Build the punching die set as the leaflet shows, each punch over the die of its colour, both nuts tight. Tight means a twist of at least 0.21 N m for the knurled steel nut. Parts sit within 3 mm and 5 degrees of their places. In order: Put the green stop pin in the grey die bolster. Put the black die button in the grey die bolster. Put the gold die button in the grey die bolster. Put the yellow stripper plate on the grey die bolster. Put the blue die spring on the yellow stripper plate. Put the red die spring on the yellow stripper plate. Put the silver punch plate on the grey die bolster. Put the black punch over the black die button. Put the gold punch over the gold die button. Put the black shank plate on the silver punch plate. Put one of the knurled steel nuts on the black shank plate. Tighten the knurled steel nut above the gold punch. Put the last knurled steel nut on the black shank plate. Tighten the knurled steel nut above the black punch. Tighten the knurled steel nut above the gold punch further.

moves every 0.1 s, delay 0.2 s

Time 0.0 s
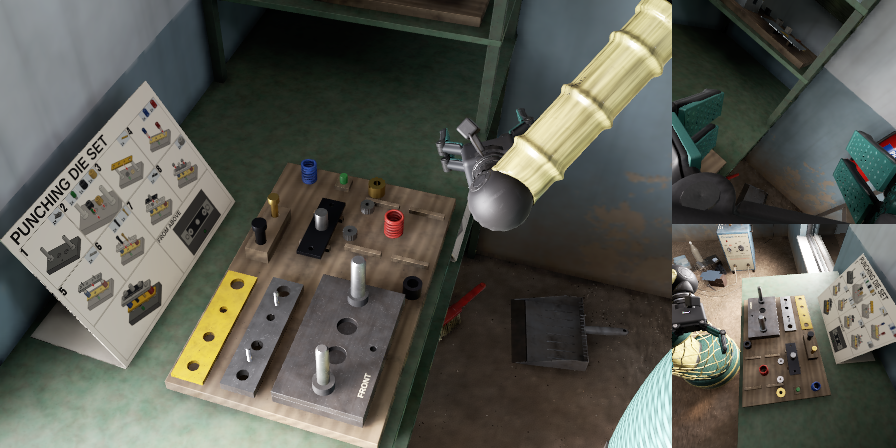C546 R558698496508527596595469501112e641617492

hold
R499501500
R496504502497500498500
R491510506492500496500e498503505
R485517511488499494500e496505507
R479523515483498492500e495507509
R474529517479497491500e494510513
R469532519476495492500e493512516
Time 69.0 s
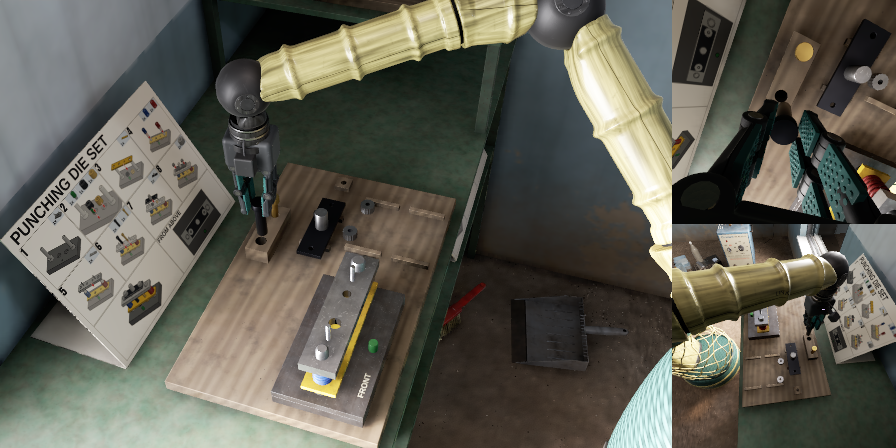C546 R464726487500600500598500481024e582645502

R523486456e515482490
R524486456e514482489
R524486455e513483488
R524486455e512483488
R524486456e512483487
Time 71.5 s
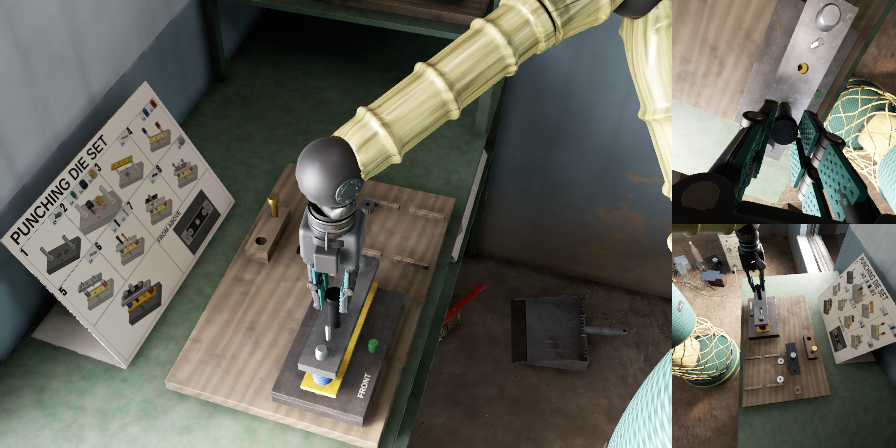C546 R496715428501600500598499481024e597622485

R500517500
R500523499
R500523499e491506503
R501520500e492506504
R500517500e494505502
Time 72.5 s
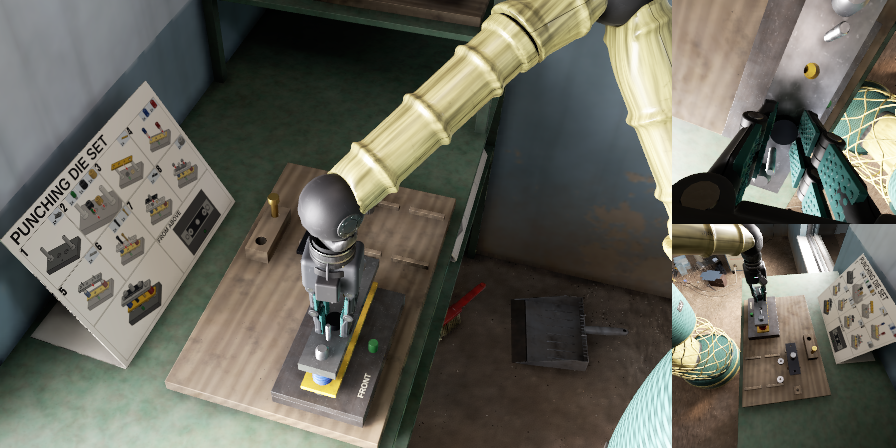C546 R496731428501600500598499481028e591625486

R500498500
R499487500
R499476503
R495476516
R488483532
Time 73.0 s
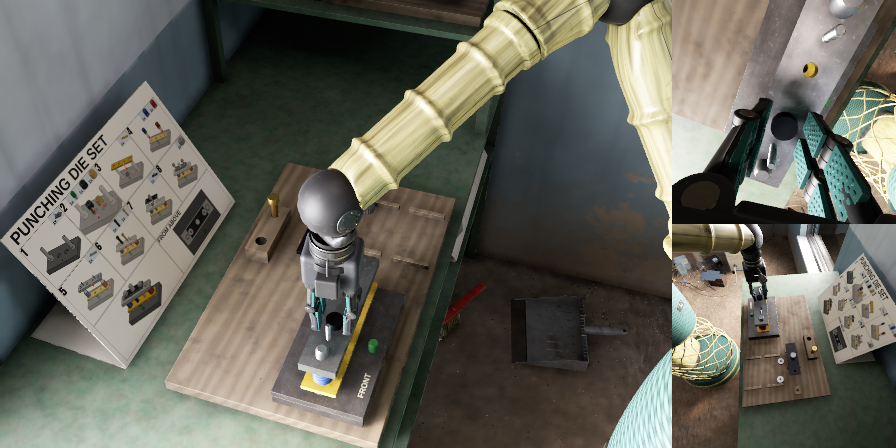C546 R496727428501600500598499481035e592625486

R484492543e504512520
R483498547e501514521
R482500548e500514519
R482500548e499514516
R482500548e499514515
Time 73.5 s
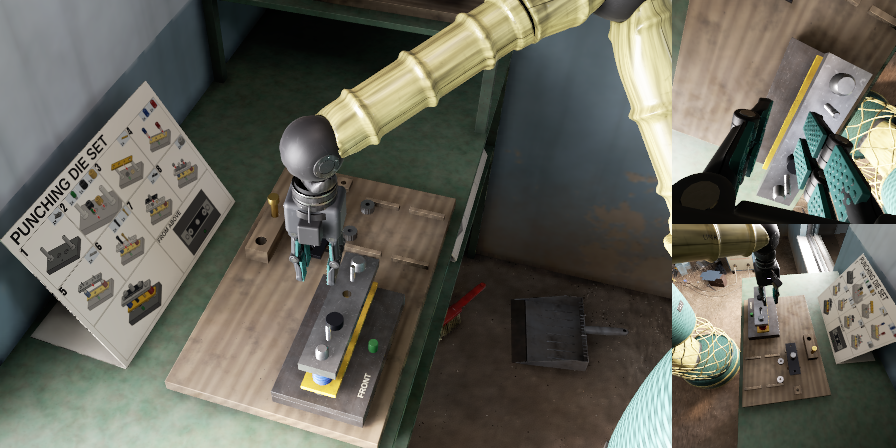C546 R489721448501600500598499481035e596629493

R482500548e498513514
R482500548e496513513
R482500548e495514512
R482500549e494514511
R482500548e493514509
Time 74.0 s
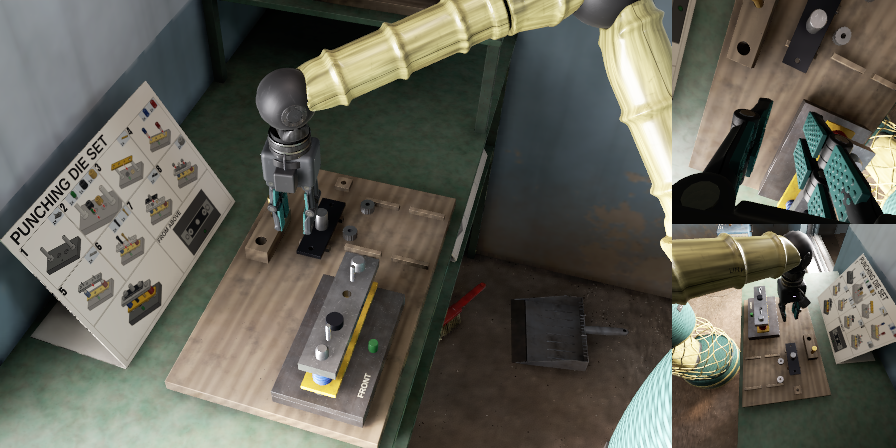C546 R478721478501600499598499481035e594638504

R482501547e491514508
R482505546e489516508
R485517540e489517509
R488529532e489518509
R493530518e492514507
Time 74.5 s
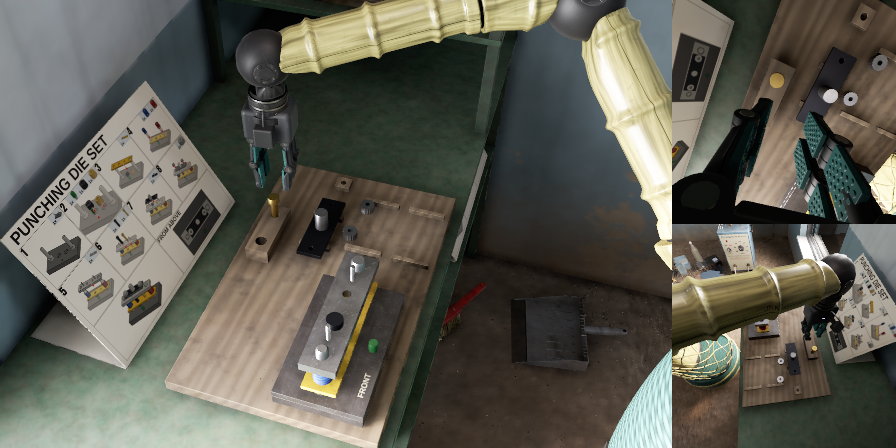C546 R470723501501600499598499481035e590645508

R497524506e496509504
R500512499501500501500e499504502
hold
R500500499
hold
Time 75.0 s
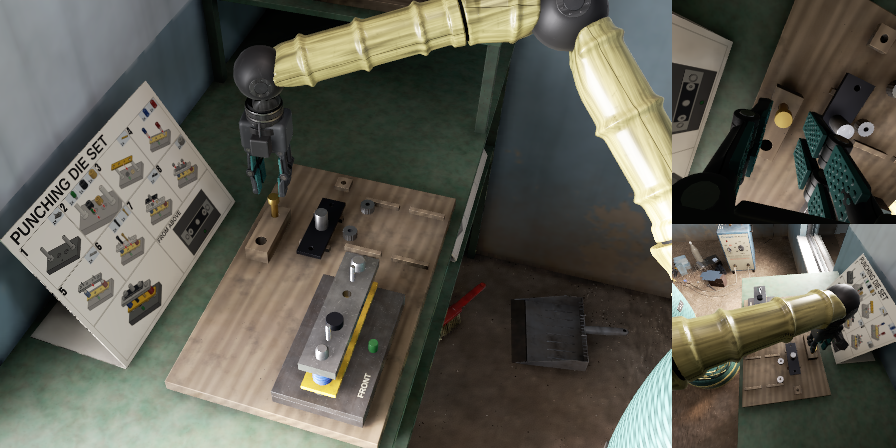C546 R467735508500600500598500481035e586652511

hold
hold
R500509499
R500519499
R500521500
R500516500
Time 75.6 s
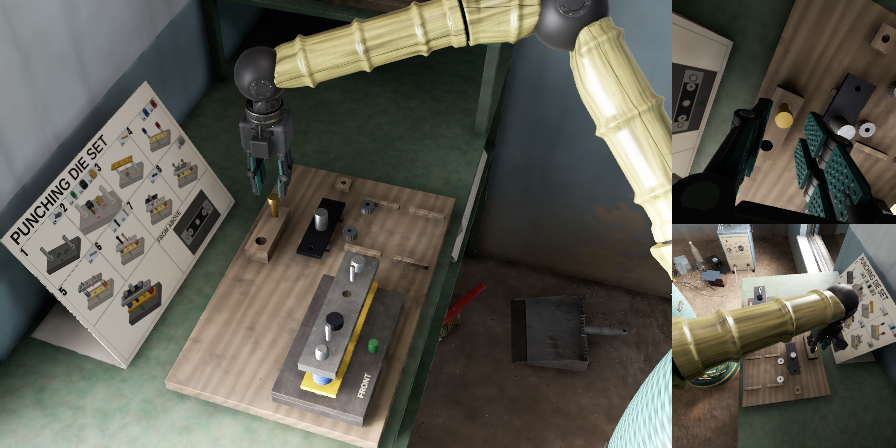C546 R467736508500600500598500481035e586652511

R500508499
R500502499
hold
R500500499500500500474
hold
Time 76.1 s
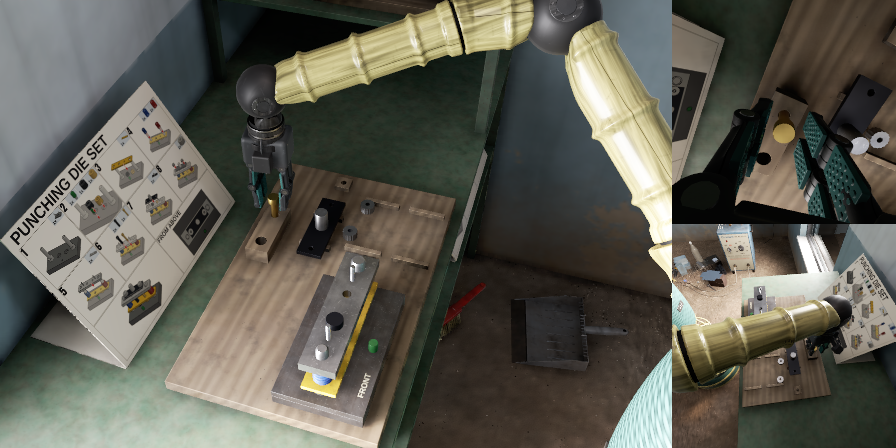C546 R467743508500600500598500481035e584654512

hold
hold
R500498500
R500489500
R500478500
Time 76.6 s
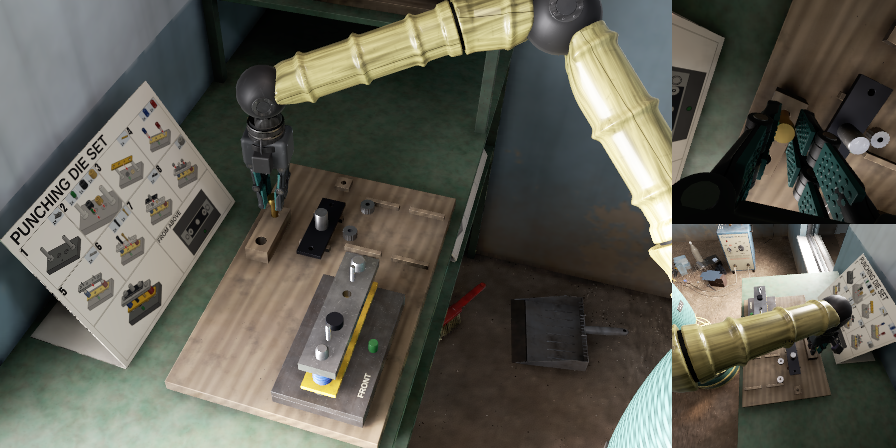C546 R467744508500600500598500481018e584654512

R500470499
R501467498e506491497
R504462492e509488496
R509458484e513483493
R516466469
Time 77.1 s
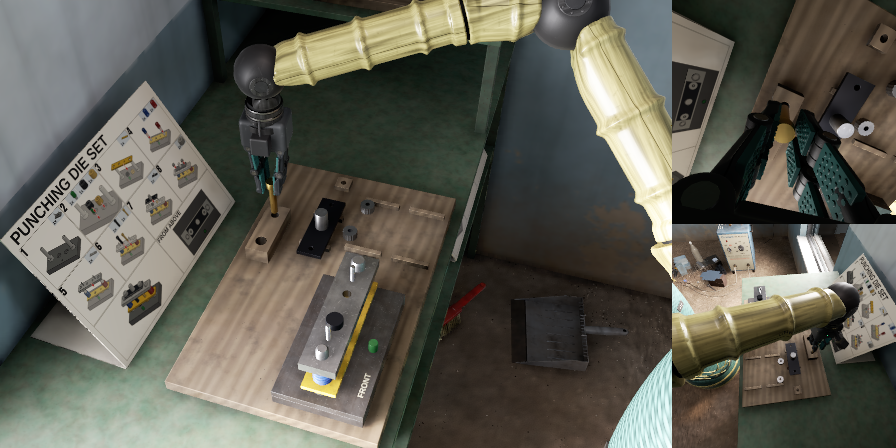C546 R467732508500600500598500481018e586651510

R521478457
R523485453
R524486453
R525486453e517484492
R525486452e516485492
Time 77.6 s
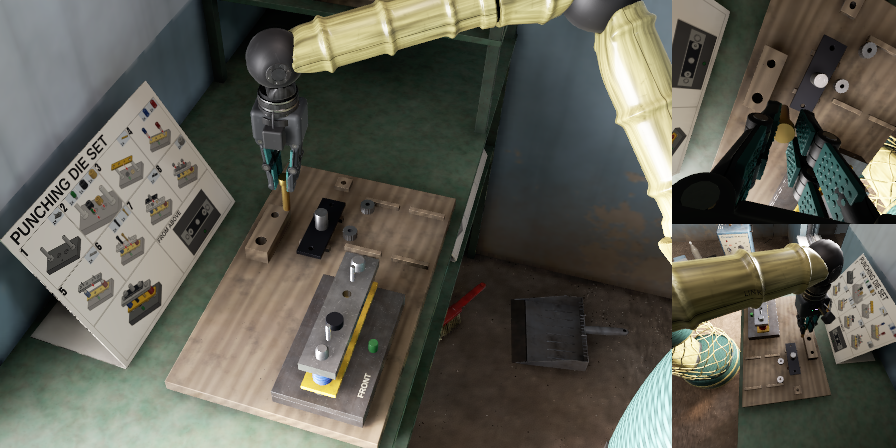C546 R476716490500600501598500481018e595640506

R524486453
R524486453
R524486452
R524488452
R523495454e508488489
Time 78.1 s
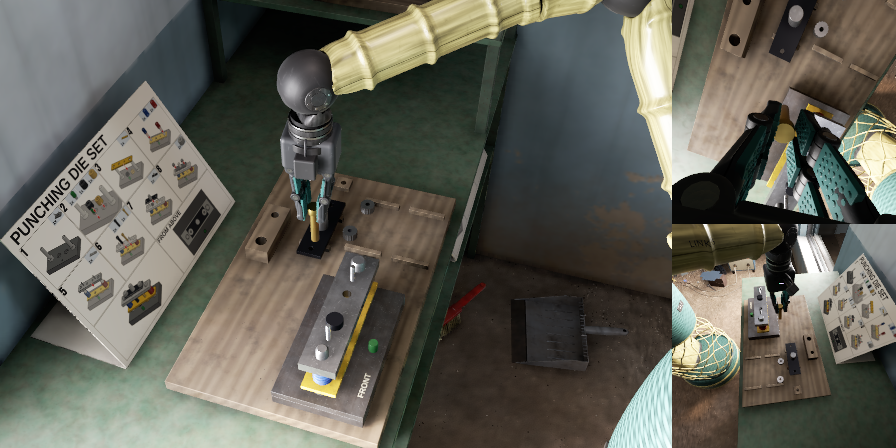C546 R489709465500600501598500480018e604630500

R521504459
R514514473
R506520488
R501515497
hold
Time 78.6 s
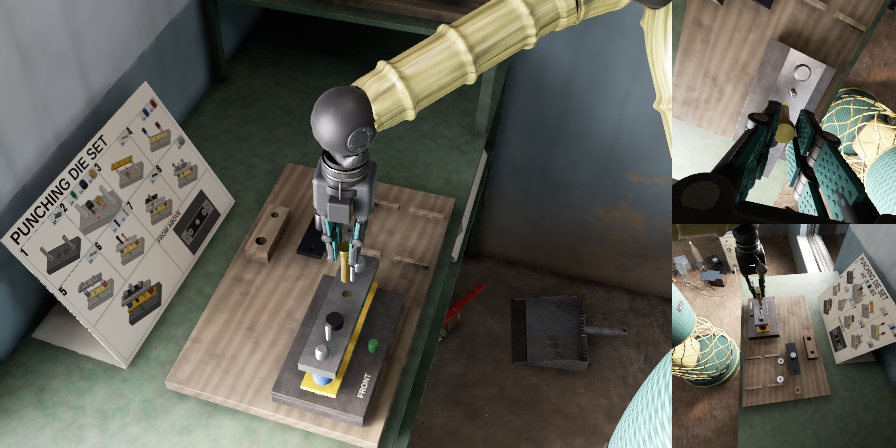C546 R501709443500600501598500481018e608623493

hold
hold
R499502499
R499505500
R500505500
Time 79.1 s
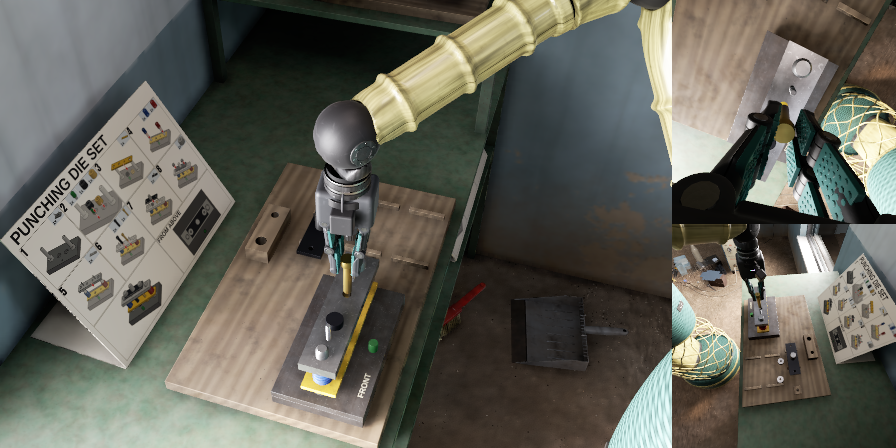C546 R501712442500600500598500481018e607624493

R500504500
R500504499
R500504499
hold
hold
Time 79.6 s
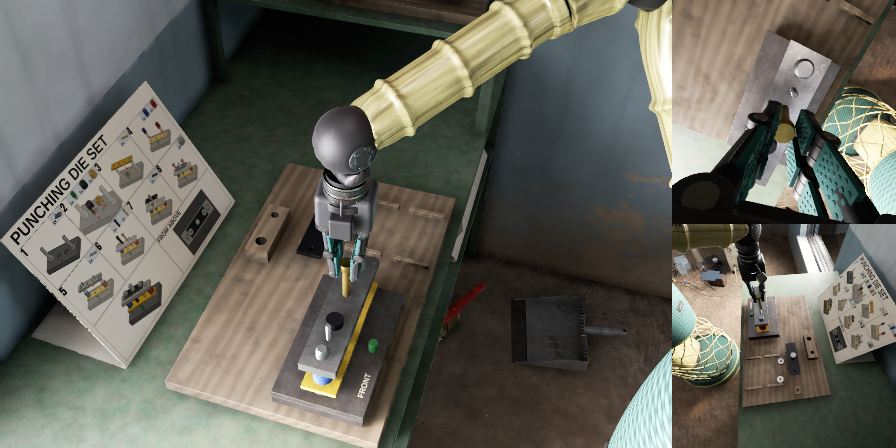C546 R501715443500600500598500481018e606624493

hold
R500508500
R500517500
R500523500
R500523500e492506504
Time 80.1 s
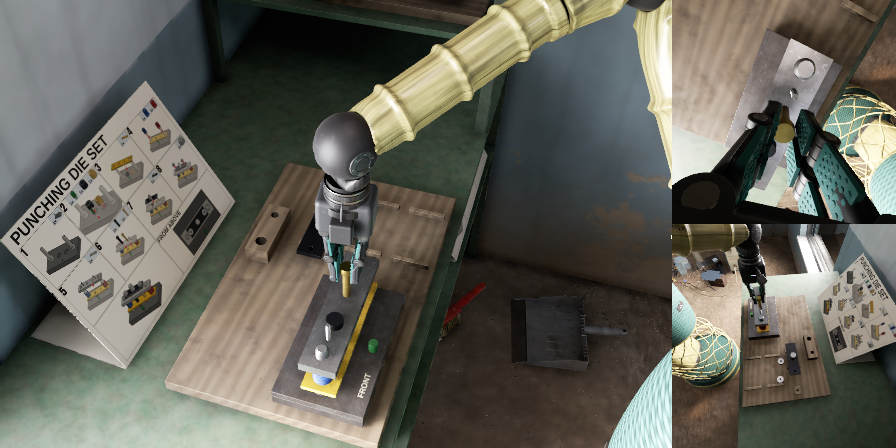C546 R501718442500600500598500481018e605625494

R501521499e493506505
R501518499
R500512500
R500508499500500500510
hold
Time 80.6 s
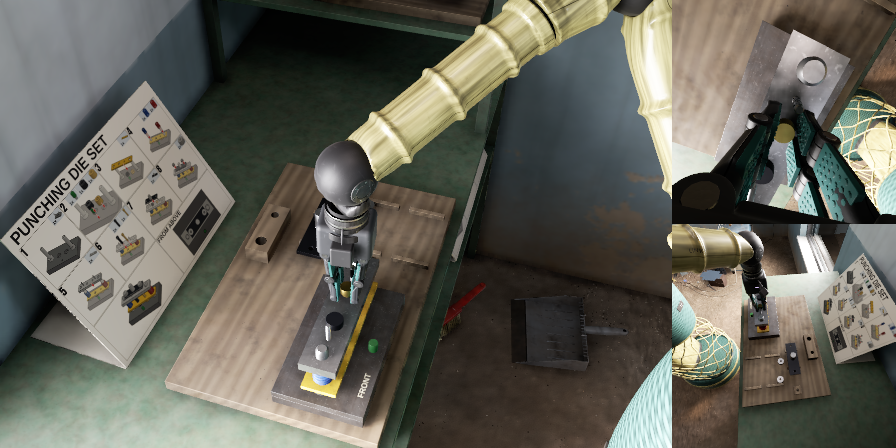C546 R501730443500600500598500481018e601627495

R500501500
hold
R500498500
R500487499
R500475500500500500514
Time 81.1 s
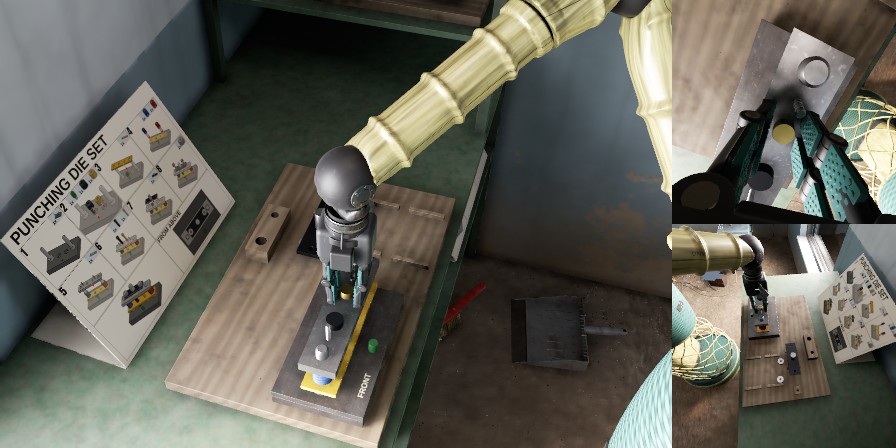C546 R501731443500600500598500481028e600628495

R499465505501498500500
R497464513502494501500
R495481524504490501500e509504509
R493502534506486501500e503511515
R491514538507484501500e500513516
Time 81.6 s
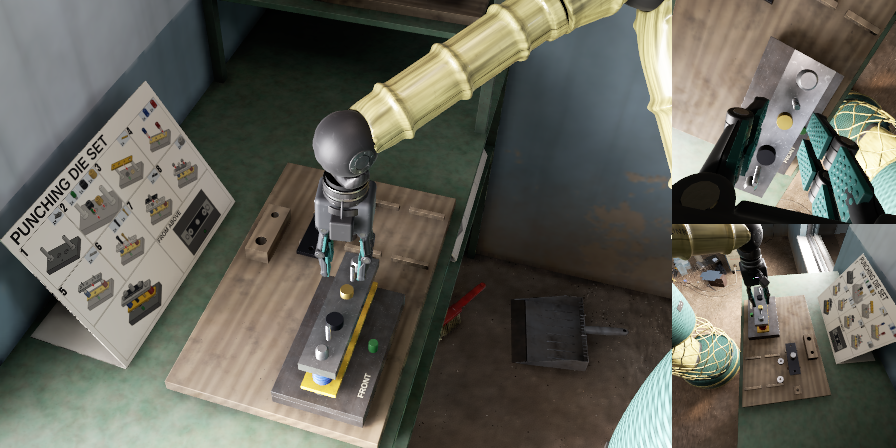C546 R500716448499600503599502489042e606626496

R491515539507484502500
R492515538507484502500
R492515538507484502500
R492515539507484502500
R492515539507484502500e505515517
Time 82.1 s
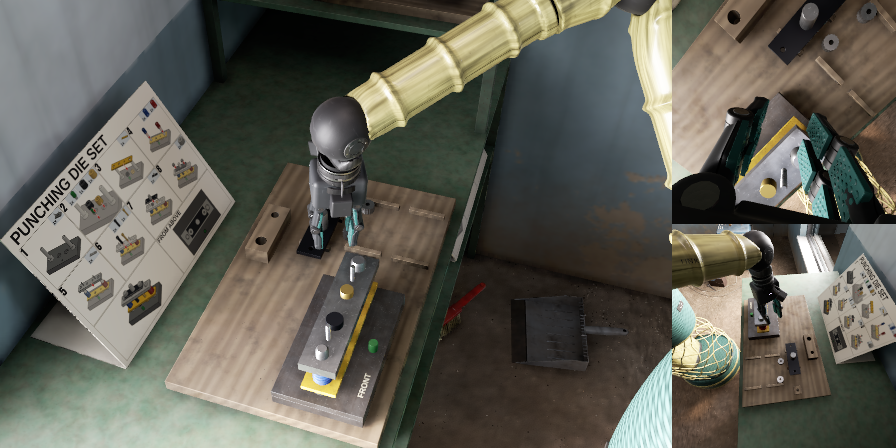C546 R496723467494599513599504516042e607632503

R492515538507484503500e505516518
R491516538507484503500e506515517
R491515538508484502500e506515515
R491515538507484502500
R492518537507484502500
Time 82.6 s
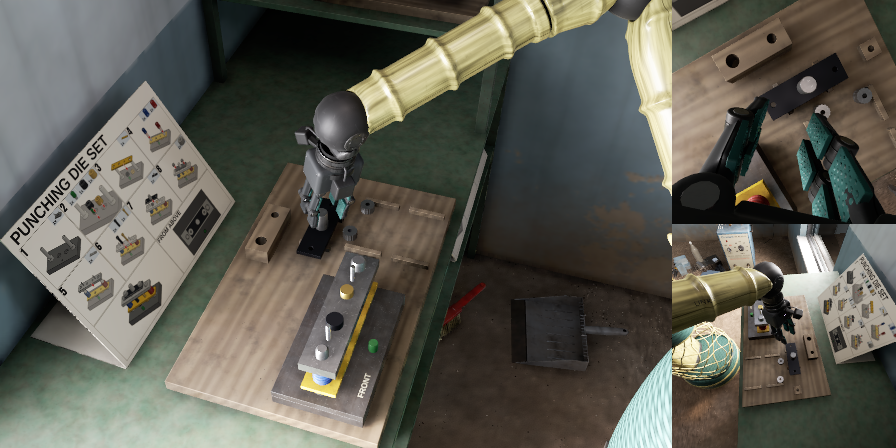C546 R491731489485596522589503546042e609640513

R493521534507485502500
R495522522504491502500
R498521510502496501500e499511508
R499513502
hold
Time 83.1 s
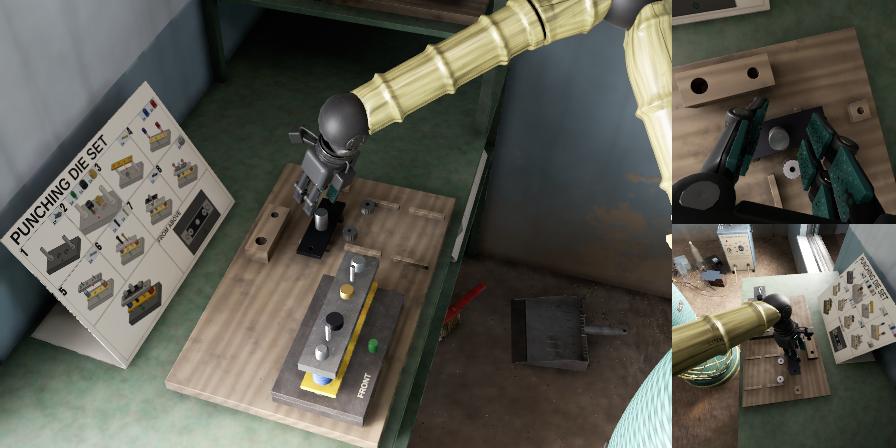C546 R488742505477594527576500565042e612648520

hold
hold
R500510499
R500519499
R500521500
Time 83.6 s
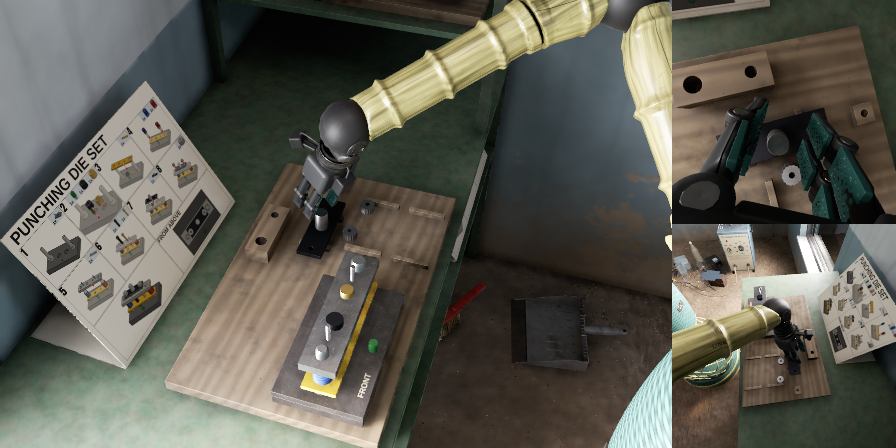C546 R487744506477593527575500566042e611650521

R501516500
R501509499
hold
hold
R500499500500500500471
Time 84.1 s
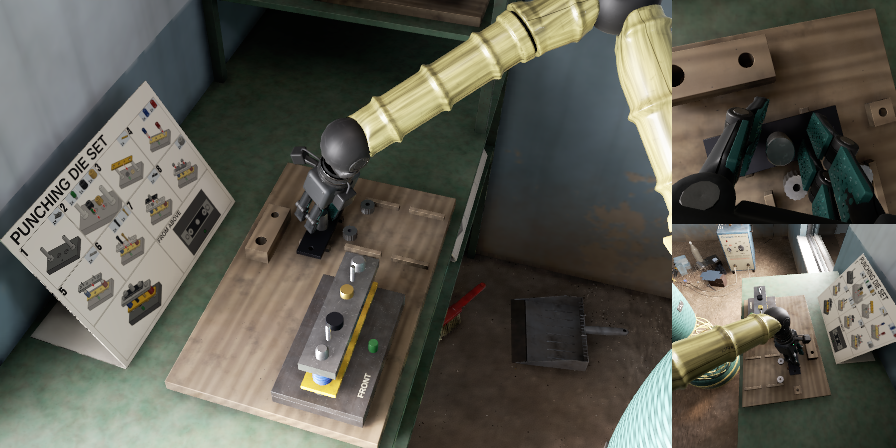C546 R488753505477593527575500566042e608652521

hold
hold
hold
R500497499
R500486499e505499501
R500471499e510495500
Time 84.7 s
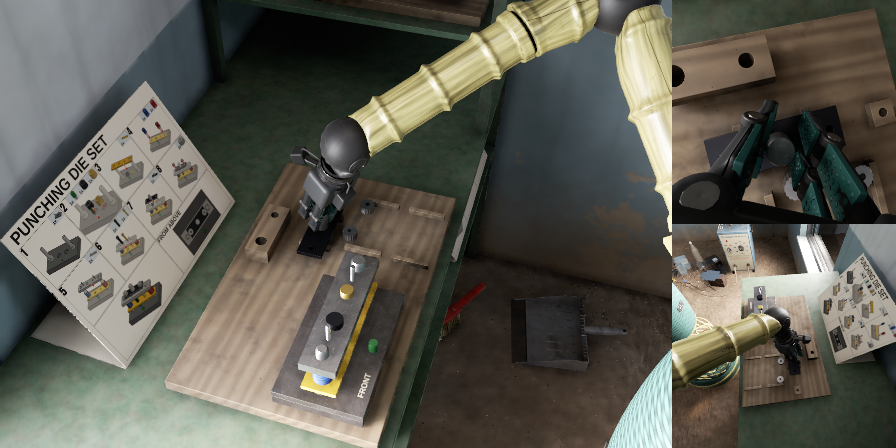C546 R488753506477593527575500566024e608652521

R500456497e513488496
R501447492e513484492
R503450479e509481488
R505460465e504479485
R505471455e498479482
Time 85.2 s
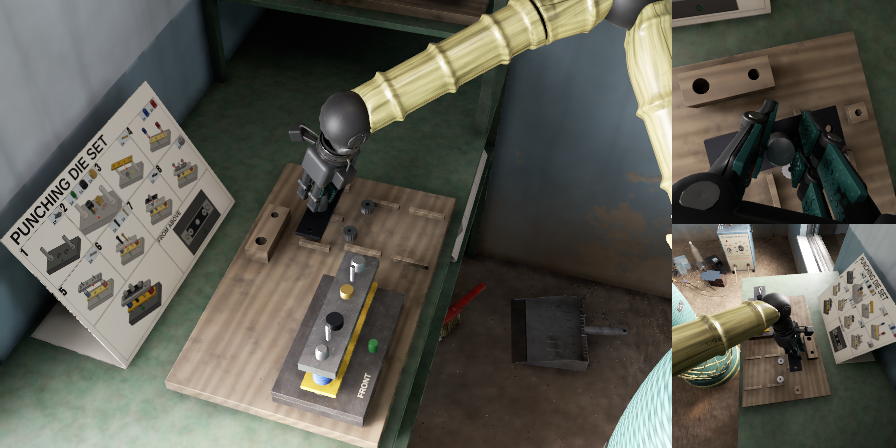C546 R488737504477593527575500566024e613648520

R506480449e495480481
R507483448
R508484448
R507483447e493481478
R507483447e491483478
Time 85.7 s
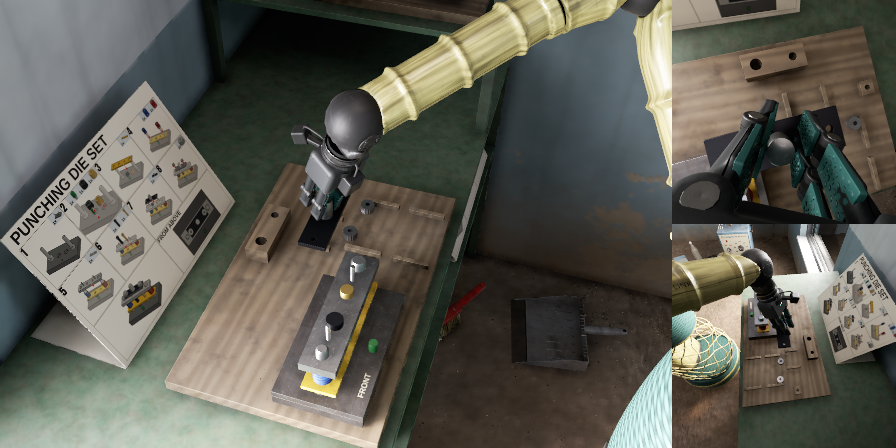C546 R491722481476593527575500566024e613636510

R507483447
R507483448
R507485448500499500500
R507490451e490486476
R505502466
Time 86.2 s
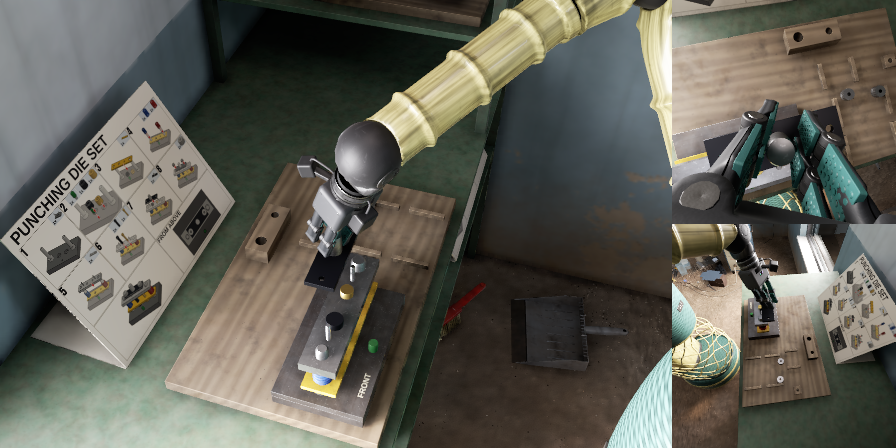C546 R495714453476593527575500566024e608626497

R502512483
R500511494
hold
hold
hold
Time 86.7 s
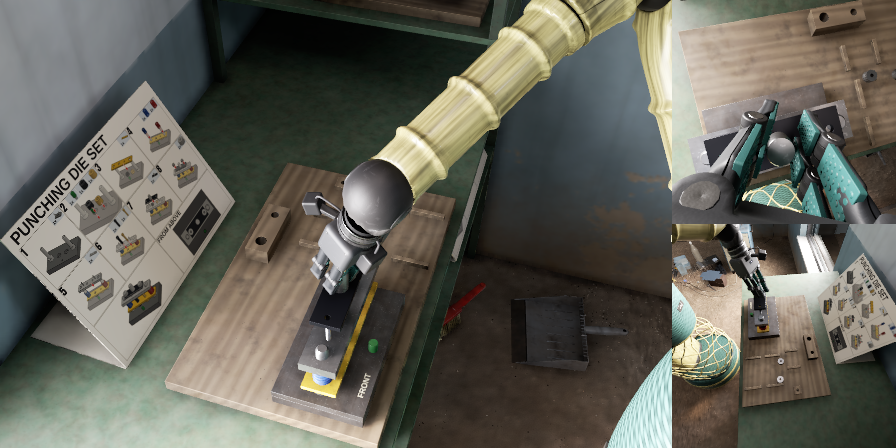C546 R496716438476593527575500566024e603622488

R501500499
R501502499499501500500
R500503499
R500503499
R500503499
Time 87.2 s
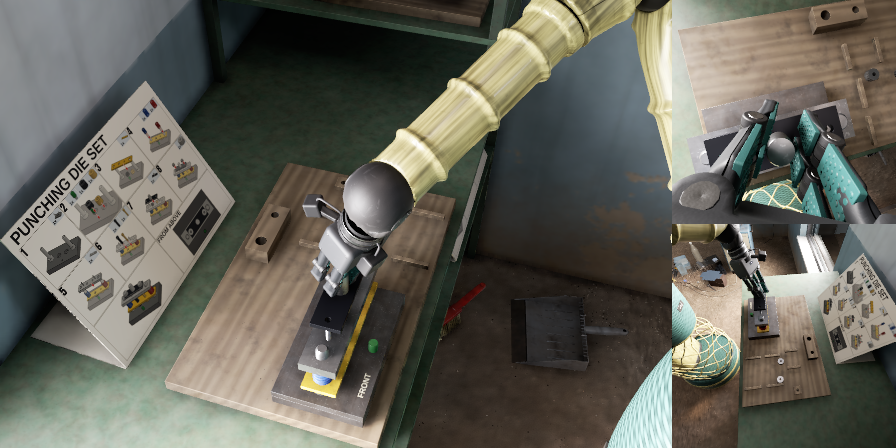C546 R497717438476593527575500566024e603622489

R501502499
hold
hold
hold
R500498499
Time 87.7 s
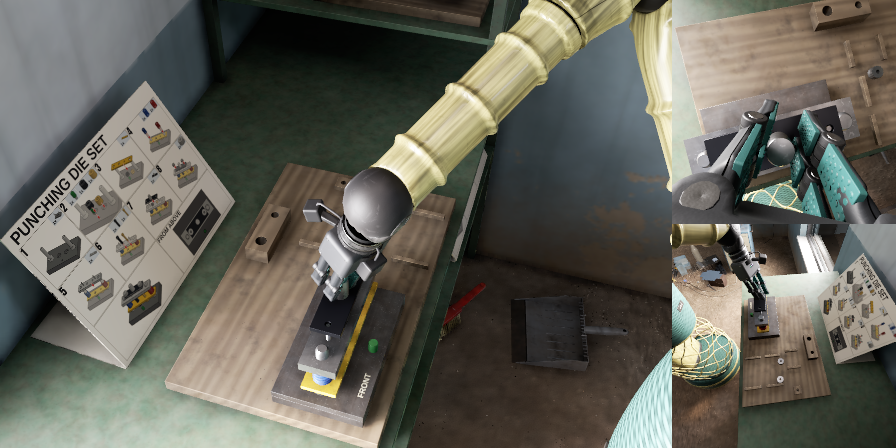C546 R497719437476593527575500566024e602622489

R500499499
R500504499
R501509499
R501509500
R500507500500500500512
R500503499
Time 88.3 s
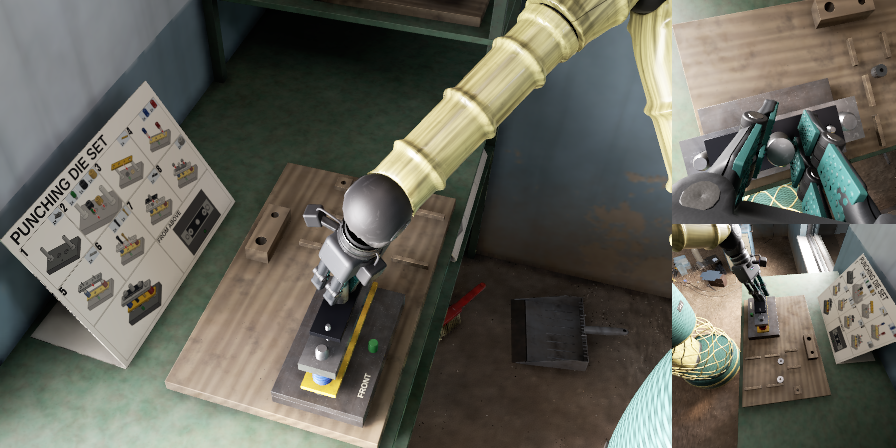C546 R497722437476593527575500566024e601622488

hold
hold
R500498500
R500486500e505500502
R501474501500501500506e510498502
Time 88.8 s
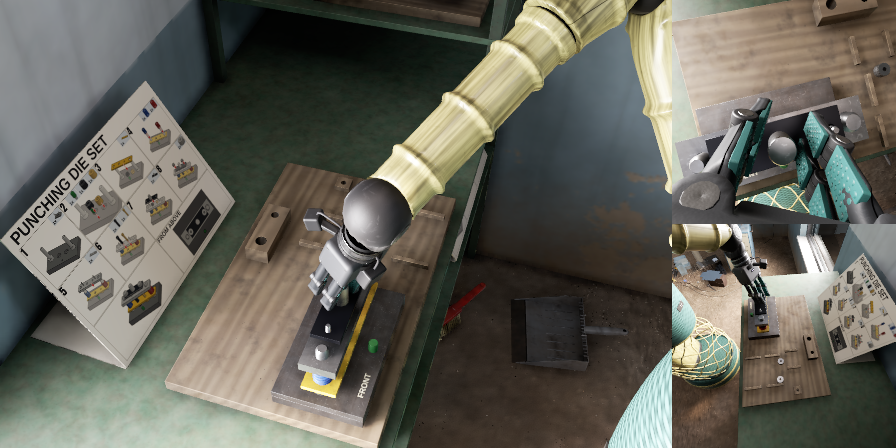C546 R497723437476593527575500566036e600623488

R502470508499504500500e514497504
R503475516498508499500e515499507
R504492527496512499500
R505508534495516500500
R506515537495518500500
